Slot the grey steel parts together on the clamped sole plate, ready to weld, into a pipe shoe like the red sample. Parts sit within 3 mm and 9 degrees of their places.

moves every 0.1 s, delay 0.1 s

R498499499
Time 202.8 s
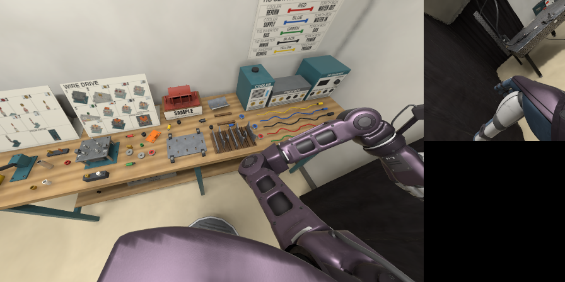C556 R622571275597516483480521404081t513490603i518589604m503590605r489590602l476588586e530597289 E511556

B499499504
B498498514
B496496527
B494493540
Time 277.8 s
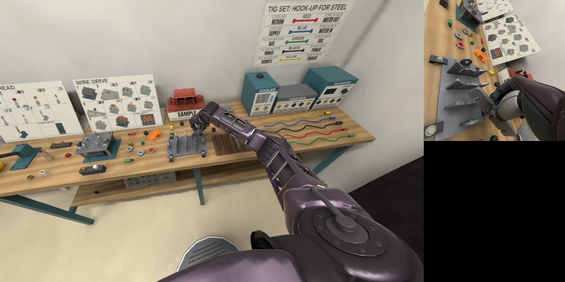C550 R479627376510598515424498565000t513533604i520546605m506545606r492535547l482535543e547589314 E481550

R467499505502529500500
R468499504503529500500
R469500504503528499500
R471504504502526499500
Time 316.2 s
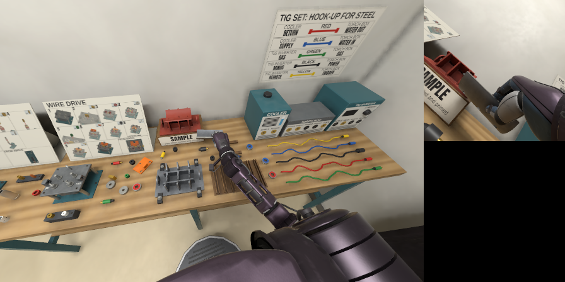C550 R499627360477564573482423561000t515532602i517544605m503541604r490538601l476541591e556623262 E481550

R468499454504499502500e481507463
R468499454504498502500e489503470
R468500454504498502500e493501476
R467499454504498502500e497499484
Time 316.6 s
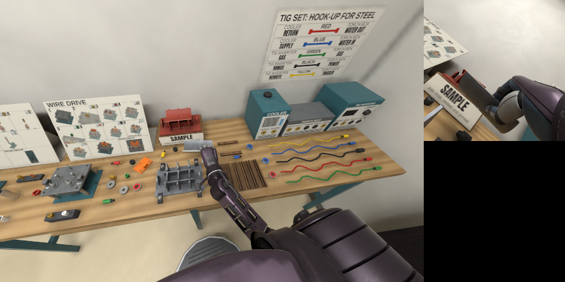C550 R486627341474560576482420557000t515532602i518544605m504541604r490538601l476541591e548626246 E481550

R467499454504499502500t500533481i498475485e500499492
R469501455504499502500e501500500
R472507460504498501500e499501500
R478512469503498501500e495500497
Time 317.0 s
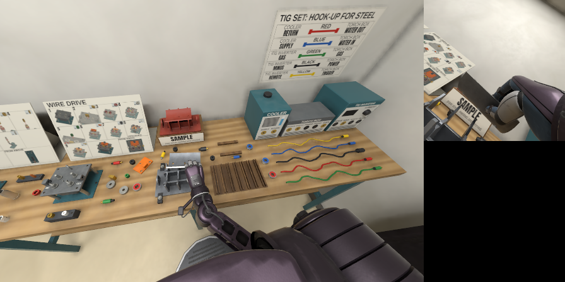C550 R472627322472555579484417553000t514531603i517543605m504541604r490539601l476541591e547626242 E481550

R487516482
R495516493
R498510499
hold
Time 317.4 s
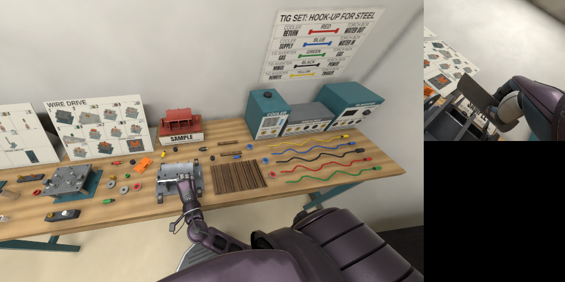C550 R466633313470553580483415550000t514531603i517543605m504541604r490539601l476541591e546626241 E481550

hold
R500498499
hold
hold
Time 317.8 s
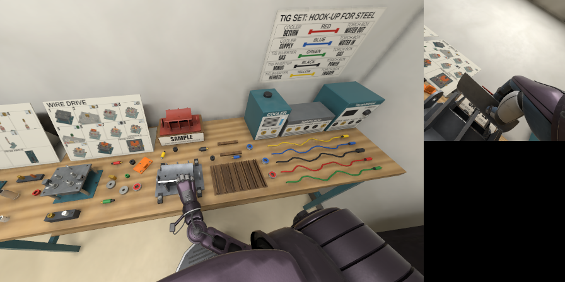C550 R466634313470553579483415550000t514531603i517543605m504541604r490539601l476541591e546626241 E481550

R499499499501500501500
hold
hold
R498503501505500499500
